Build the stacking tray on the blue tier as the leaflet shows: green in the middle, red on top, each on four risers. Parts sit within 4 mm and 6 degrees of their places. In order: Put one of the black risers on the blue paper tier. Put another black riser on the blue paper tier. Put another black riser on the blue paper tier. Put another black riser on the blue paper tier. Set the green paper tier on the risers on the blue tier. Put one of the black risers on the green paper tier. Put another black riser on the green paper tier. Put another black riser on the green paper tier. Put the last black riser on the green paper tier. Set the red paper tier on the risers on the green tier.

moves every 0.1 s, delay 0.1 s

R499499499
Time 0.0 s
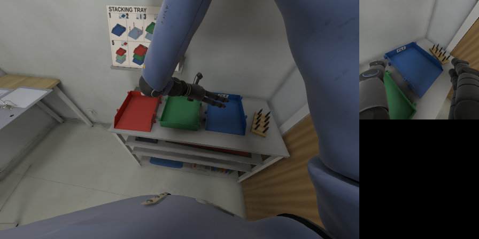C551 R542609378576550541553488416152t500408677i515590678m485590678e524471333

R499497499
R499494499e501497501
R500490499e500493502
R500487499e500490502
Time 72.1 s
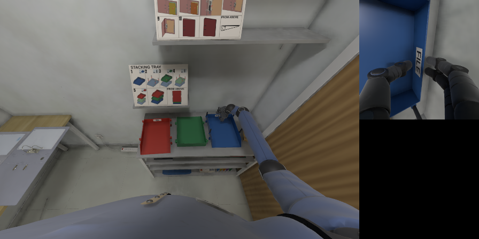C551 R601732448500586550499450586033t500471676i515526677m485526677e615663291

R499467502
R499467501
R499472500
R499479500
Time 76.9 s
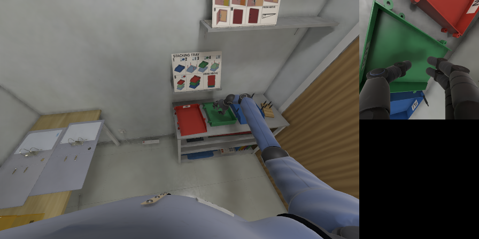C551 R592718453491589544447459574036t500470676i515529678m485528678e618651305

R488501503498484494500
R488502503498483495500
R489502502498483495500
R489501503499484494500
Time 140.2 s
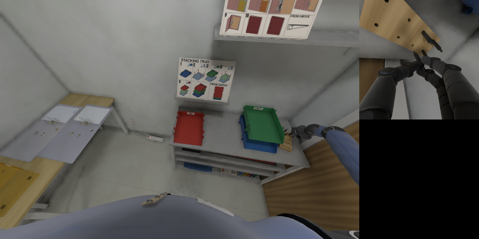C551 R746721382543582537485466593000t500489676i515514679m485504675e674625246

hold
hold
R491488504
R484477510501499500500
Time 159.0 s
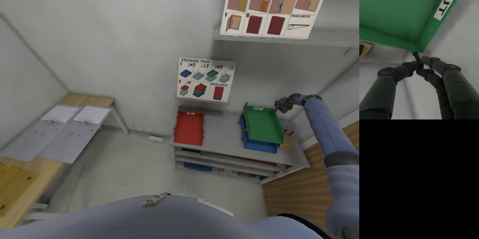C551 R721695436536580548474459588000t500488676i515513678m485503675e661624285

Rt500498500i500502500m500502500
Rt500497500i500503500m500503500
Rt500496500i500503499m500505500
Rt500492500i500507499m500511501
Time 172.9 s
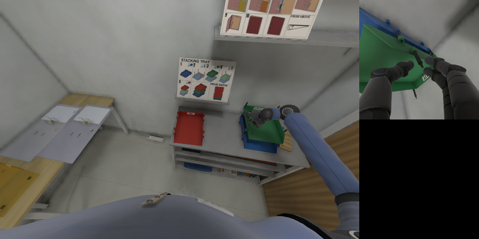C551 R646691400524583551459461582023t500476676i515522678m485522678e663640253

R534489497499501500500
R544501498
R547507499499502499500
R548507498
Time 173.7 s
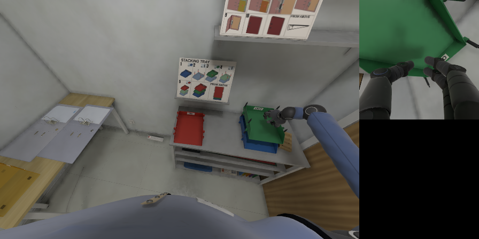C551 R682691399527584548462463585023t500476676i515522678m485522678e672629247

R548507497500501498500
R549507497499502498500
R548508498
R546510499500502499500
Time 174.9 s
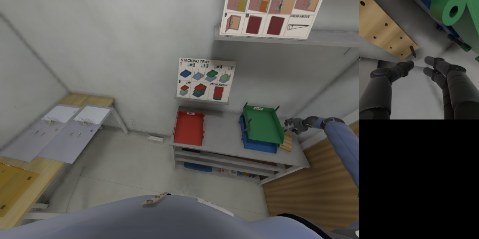C551 R738716398531584544466467588023t500476676i515522678m485522678e671626256

R503504499
R500500499
hold
hold
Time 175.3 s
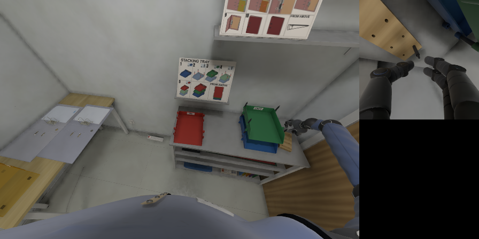C551 R741720397532584544466467588023t500476676i515522678m485522678e670627258

hold
R500506500
R501515501500501499500
R501519503
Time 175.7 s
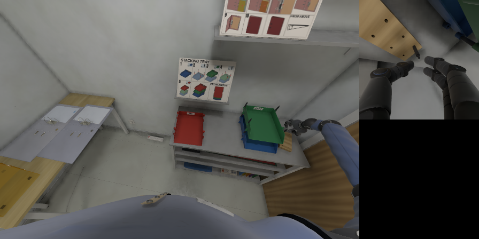C551 R741721398532584544466467588023t500476676i515522678m485522678e670627259

R501518503
R501513501
R500509501
hold
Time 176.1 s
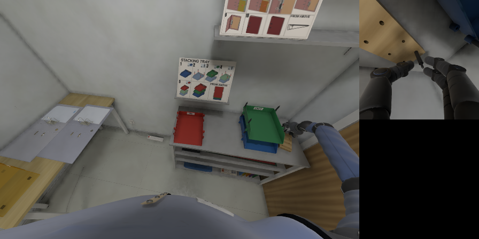C551 R742730399533584543467467588023t500476676i515522678m485522678e667630263

hold
R499497498
hold
hold
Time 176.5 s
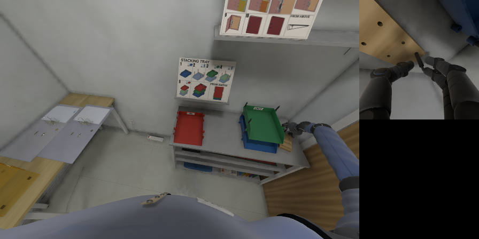C551 R742731399533584544466467588023t500476676i515522678m485522678e666631264

R499498499
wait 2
Rt500504500i500496500m500496500
Ri500495500
Rt500504500i500495500m500496500
Rt500504500i500495500m500495500
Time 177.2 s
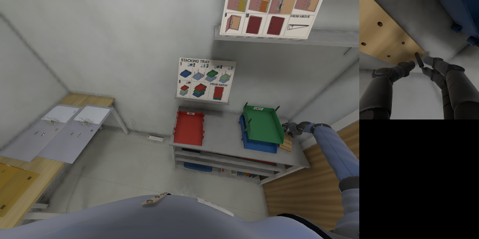C551 R742732399533584544467467588017t500479676i515519678m485519678e666631264

Rt500504500i500495500
Rt500504500i500495500m500495500
Rt500504500i500495500m500495500
Rt500504500i500495500m500495500
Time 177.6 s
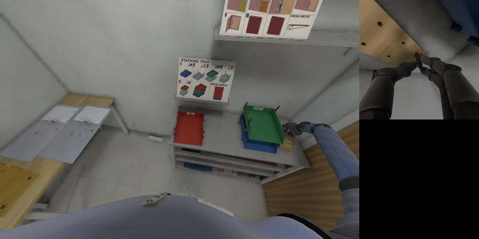C551 R742732399533584544467467588008t500484676i515513678m485514678e666631264

R499497499t500499500i500499499m500495500
R499493499i500500499m500495500
R499489499t500503499i500496499m500499500
R499484499t500509497i500493498m500497498
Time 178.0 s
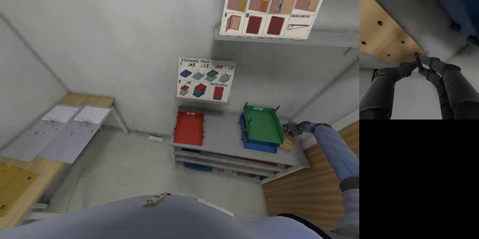C551 R742730399533584544467467588005t500483677i515513678m485508678e666630263

R498481499t500513495i500489496m500495496
R498479499i500488496m500494497
R499480499i500488495
R499487499t500509497i500487495
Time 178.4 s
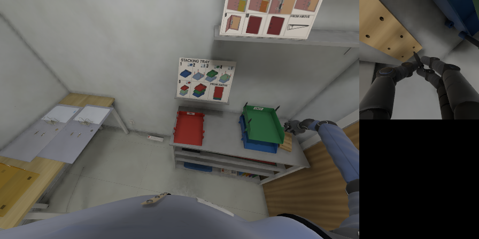C551 R742723399534583544467467588000t500488675i515513679m485504675e668628261

hold
hold
hold
R494486497501501500500
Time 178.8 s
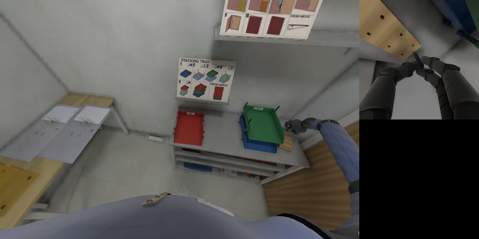C551 R742721399533584544467467588000t500488676i515513679m485503675e669627261

R489473495501502500500
R483463492501504501500
R477458490502505501500
R472458489502507501500e508494481
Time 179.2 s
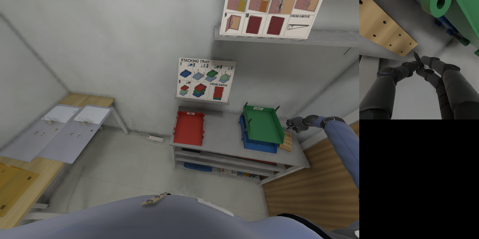C551 R737709397535583544471465589000t500488676i515513679m485503675e672626254

R468462488502508502500
R464467486503509502500
R462472485503509502500
R465478486503508502500t500508497i500486494
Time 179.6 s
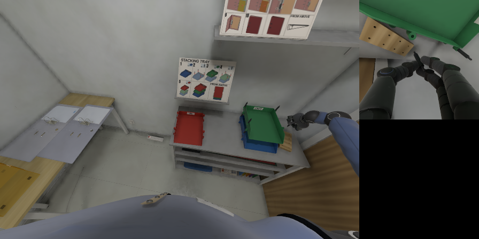C551 R722694392539581543483461590000t500488676i515513679m485503675e675624244

R471485489502507502500
R480493492501505501500
R488500496500503501500
R494501498
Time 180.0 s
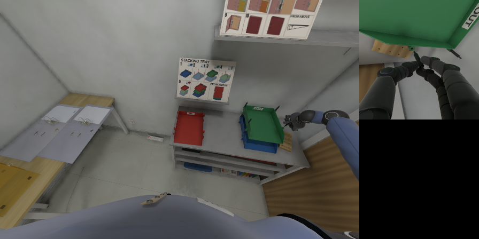C551 R712689388541581542491457590000t500488676i515512679m485503675e675626239

hold
hold
hold
hold
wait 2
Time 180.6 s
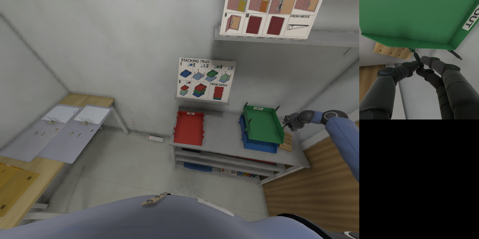C551 R711690388541581542492458590000t500488676i515512679m485503675e674627239

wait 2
R499499499498500499500
R499500500496500499500
hold
R498500500
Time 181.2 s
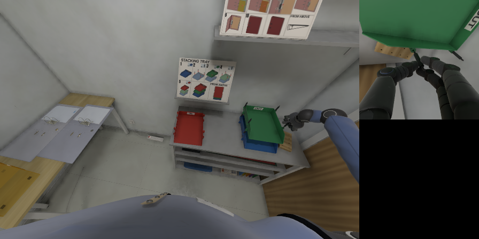C551 R712690388542582539492461592000t500488676i515512679m485503675e674627242

R498500499
R499501498
R499501499
R499501499t500507497i500485494
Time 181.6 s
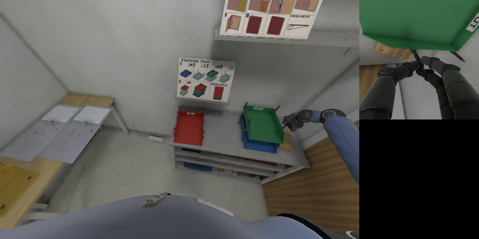C551 R712692388542582539492461592000t500488676i515512679m485503675e673628242

R498502499
R498503499
hold
hold
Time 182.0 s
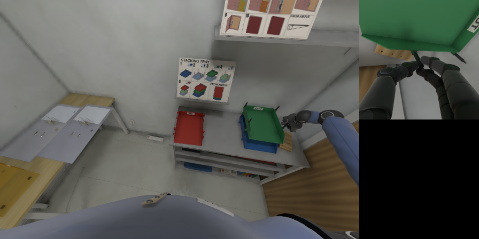C551 R711693388542582539492461592000t500487676i515512679m485503675e673628242

hold
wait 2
R499500499
R499502499
R499503499
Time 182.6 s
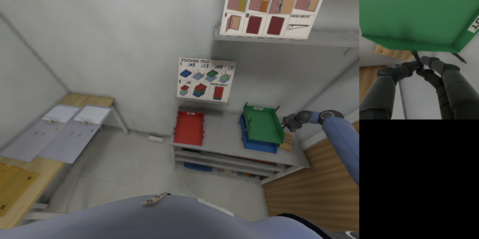C551 R712694388542582539492461592000t500487676i515512679m485503675e673628242

R499502499
hold
R498498499
hold
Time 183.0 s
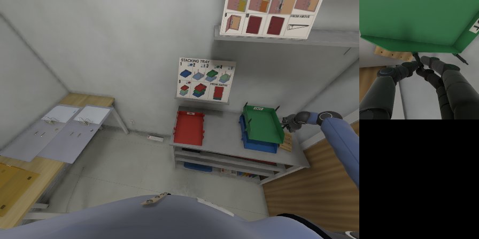C551 R712695388542582539492461592000t500487676i515512679m485503675e673629242

hold
hold
Rt500504499i500492497
Rt500499500i500499500m500499500
Rt500498500i500501500m500502500
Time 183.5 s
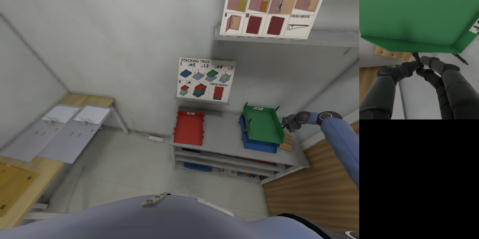C551 R712695388542582539492461592000t500487676i515512679m485503675e673629242

Rt500497500i500503500m500504500
Rt500497499i500504499m500505500
Rt500492500i500508499m500512501
Rt500491500i500509499m500514502
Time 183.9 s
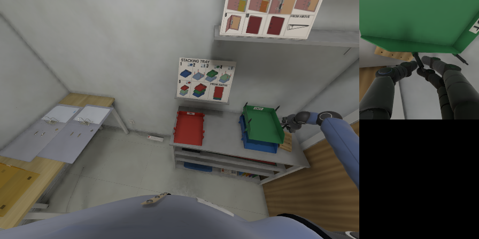C551 R712695388542582539492461592004t500484676i515515679m485506675e673629242

Rt500494501i500506500m500513503
Rm500508502
Rm500505501
hold
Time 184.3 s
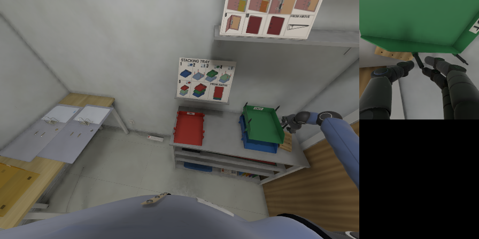C551 R711695388542582539492461592022t500476677i515523678m485520677e673629242

hold
R498491498t500494500i500506500m500507501
R497482498
R497472497
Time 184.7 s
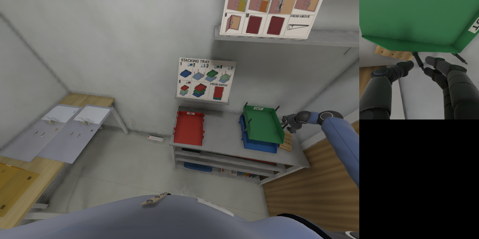C551 R711693388542582539492461592029t500474677i515525678m485525678e673629241

R496468497m500502500
R497470497
R499476499
R499485500
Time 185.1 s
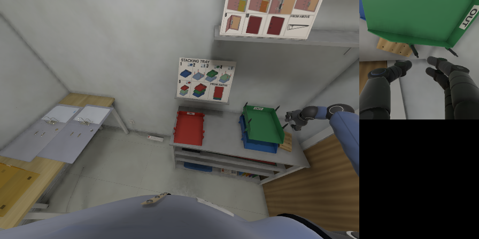C551 R710681387542582539492461592035t500471677i515528678m485528678e675626242

hold
hold
hold
B499504499
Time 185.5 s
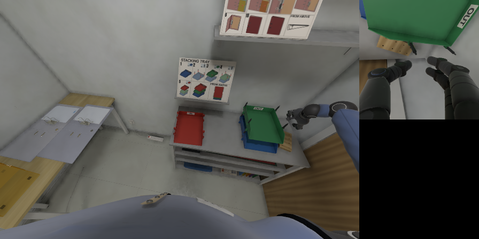C551 R710680387541582539492461592035t500471677i515529678m485528678e675625243

B496512499
B493520499
R495494498 B491527499
B488535498
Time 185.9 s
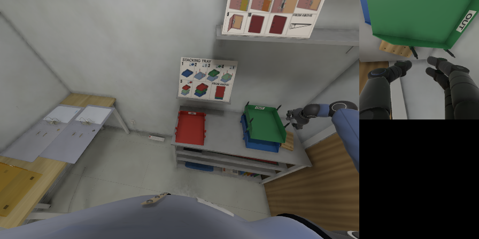C551 R709680387541582539492461592035t500471677i515529678m485528678e675625244

R498497499 B485541497
B483547497
B482552498
B481557497
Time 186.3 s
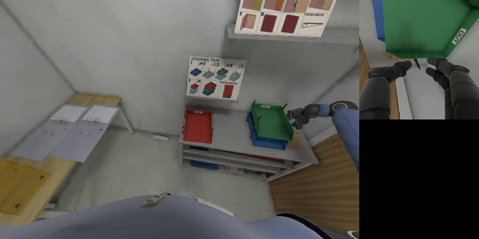C551 R710679387541582539492461592035t500471677i515529678m485528678e677625244

B479561497
B478564497
B478564497
B477567496
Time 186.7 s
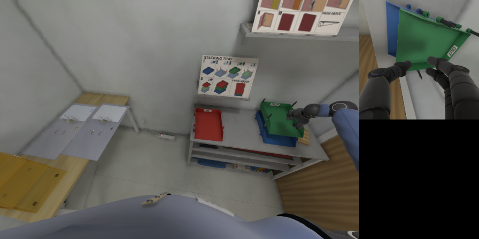C551 R710679387542582539492461592035t500471677i515529678m485528678e678625244

B478565496
B478563497
B479561497
B480557497
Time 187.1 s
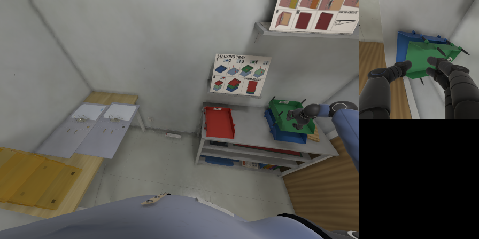C551 R711679387542582539492461592035t500470677i515529678m485528678e679625244

B482553497
B484548497
B486541498
B488535498
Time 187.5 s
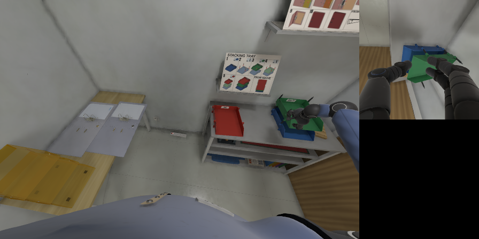C551 R711679387542582539492461592035t500470677i515529678m485528678e678625244

B490527498
B493518499
B496511500
hold
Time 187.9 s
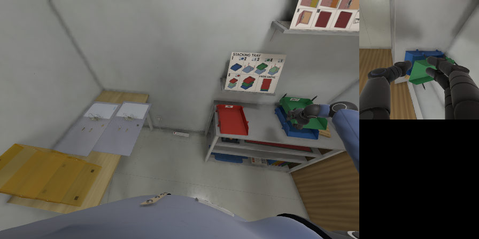C551 R712679387542582539492461592035t500470677i515529678m485528678e677625244

hold
hold
hold
hold
